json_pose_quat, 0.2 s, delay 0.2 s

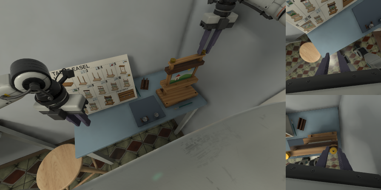R 509 -538 1035, 0 0 -100, -27 -96 0, 33. L 401 129 927, 0 0 -100, -38 -92 0, 30. Base. Head -23 53. Camera 139 -29 1352, 56 -24 -80, -39 -92 0
{"right": {"position": [0.509, -0.538, 1.035], "rotation": [0.000, 0.991, -0.136, -0.001], "gripper": 0.033}, "left": {"position": [0.401, 0.129, 0.927], "rotation": [0.001, -0.981, 0.195, 0.000], "gripper": 0.030}, "base": [0.000, 0.000, 0.000], "head": [-0.400, 0.920]}

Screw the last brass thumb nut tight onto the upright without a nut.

{"right": {"rotation": [0.001, 0.955, 0.296, 0.000]}}
